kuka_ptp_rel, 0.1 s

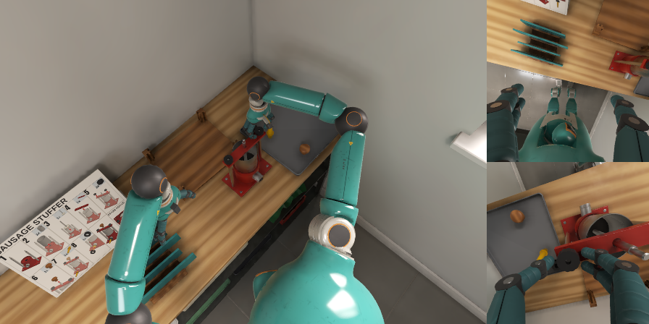R joints 130 100 -108 89 -71 92 127, 453 -485 1050, 0 0 -100, 41 91 0, 40, tips 0 -29 146, 12 28 146, -12 28 146. L joints 137 33 -67 67 -64 112 -17, 439 -30 1226, 0 0 -100, 0 -100 0, 126, tips 0 75 145, 12 -74 147, -12 -74 147. Torso joints 442. Base. Camera 90 81 2076, 29 -36 -88, -84 -54 -6

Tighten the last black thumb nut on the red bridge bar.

R: PTP_REL {A1 -1.08, A2 0.21, A3 1.30, A4 -0.08, A5 -0.07, A6 -0.10, A7 -11.70}
